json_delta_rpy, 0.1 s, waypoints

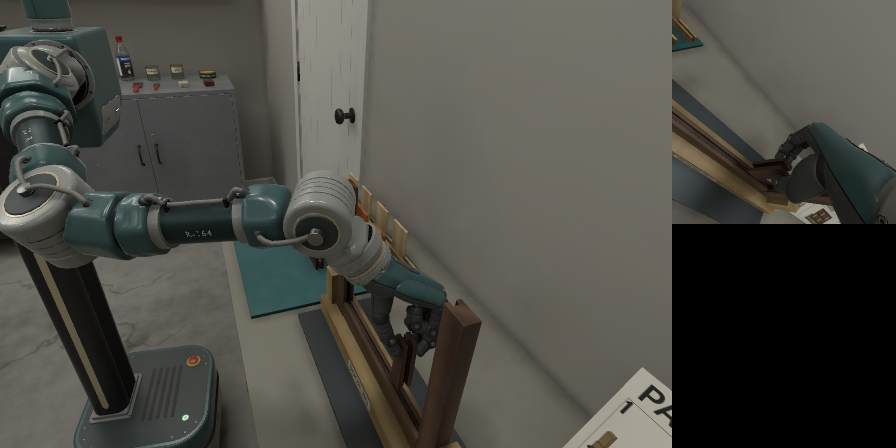R 590 -606 179, 3 -25 -97, 99 14 0, 15, tips 15 31 124, 24 61 125, 6 60 125, -10 42 56, -22 42 51. Base. Camera 425 -944 571, 17 85 -51, 98 -19 1

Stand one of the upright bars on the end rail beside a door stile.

{"arm": {"position": {"x": -1.3, "y": -4.3, "z": -14.2}, "rotation": {"roll": -0.2, "pitch": 0.0, "yaw": 0.0}, "grip": 0.02, "thumb": {"thumb_x": 0.6, "thumb_y": 14.2, "thumb_z": -3.8}, "index": {"index_x": -1.0, "index_y": -5.8, "index_z": -1.8}, "middle": {"middle_x": 0.2, "middle_y": -7.1, "middle_z": -3.0}, "ring": {"ring_x": 0.7, "ring_y": -0.6, "ring_z": 0.2}, "little": {"little_x": 0.7, "little_y": -0.8, "little_z": 0.7}}, "base": {"forward": 0.1, "left": -0.5, "turn_left": 0.0}}
